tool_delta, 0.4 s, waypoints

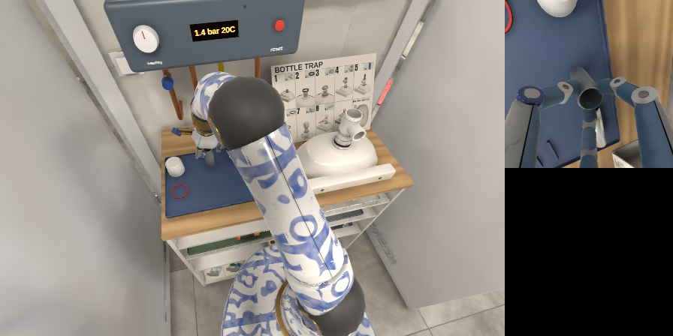R -158 617 550, -16 95 28, 49 -17 86, 26, tips 0 -20 146, 18 10 146, -19 12 146. Base. Camera 713, 0 80 61, 100 0 0

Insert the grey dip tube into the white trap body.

R504508472497502497485t500515493i481489489m519489490 B500500500
